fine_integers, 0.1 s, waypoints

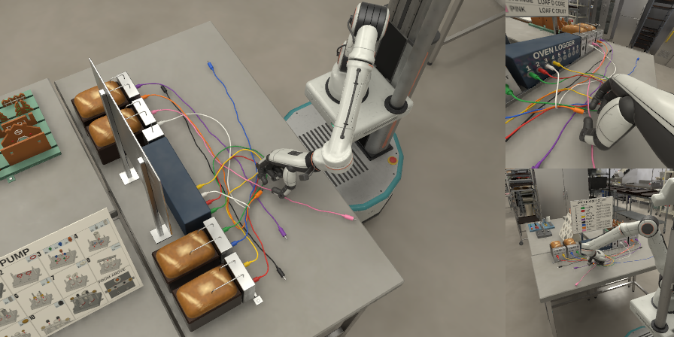R 587 266 30, 42 9 -90, 21 -98 0, 10, tips 25 44 155, 25 89 157, 9 61 105, -14 57 94, -30 56 85. Base. Camera 1111 931 1583, -29 -42 -86, -86 51 4
58707,26604,2992,-29977,-3159,-6859,952,2455,4450,15483,2484,8925,15688,894,6138,10503,-1384,5691,9403,-3003,5584,8480,0,0,0

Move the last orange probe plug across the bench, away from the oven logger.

61310,26128,2128,-29687,-4321,-6779,647,2455,4645,15433,2484,8635,15638,886,6161,10458,-1394,5762,9326,-2967,5586,8499,13,-77,-1
